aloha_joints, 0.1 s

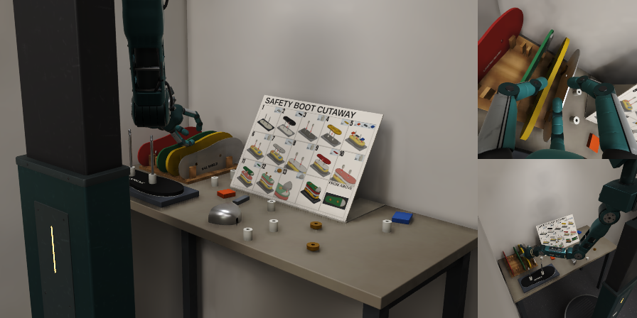R joints -44 17 75 -1 -29 118, 551 337 199, 79 -4 -61, -6 -100 -1, 39, tips 0 -28 153, 24 14 153, -24 14 153. Torso joints 789. Base. Camera -824 -1047 662, 73 63 -27, 65 -76 0
[-0.768, 0.299, 1.301, -0.012, -0.513, 2.057, 0.26, 0.000, -0.028, 0.153, 0.024, 0.014, 0.153, -0.024, 0.014, 0.153, 0.789, 0.000, 0.000, 0.000]

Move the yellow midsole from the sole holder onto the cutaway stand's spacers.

[-0.768, 0.296, 1.337, -0.011, -0.545, 2.056, 0.26, 0.000, -0.028, 0.153, 0.024, 0.013, 0.153, -0.024, 0.014, 0.152, 0.774, 0.000, 0.000, 0.000]
